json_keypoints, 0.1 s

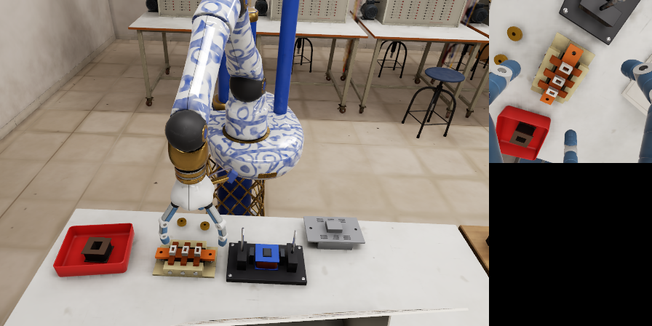R 490 -197 136, -1 1 -100, 97 -22 -2, 123, tips 0 -69 147, 61 35 147, -61 35 147. Base. Camera 1026 -203 703, -79 16 -59, 18 98 3
{"arm": {"points": [491.1, -198.0, 255.5, 419.7, -180.6, 136.6, 559.5, -212.5, 134.5], "thumb": [0.0, -69.1, 146.7], "index": [60.6, 34.9, 146.5], "middle": [-60.5, 35.2, 146.9]}, "base": [0.0, 0.0, 0.000]}

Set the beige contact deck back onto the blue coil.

{"arm": {"points": [485.5, -222.4, 220.0, 414.2, -205.8, 100.8, 554.2, -237.8, 99.2], "thumb": [0.0, -68.5, 146.6], "index": [60.2, 35.3, 146.2], "middle": [-61.1, 35.5, 146.7]}, "base": [0.0, 0.1, 0.000]}
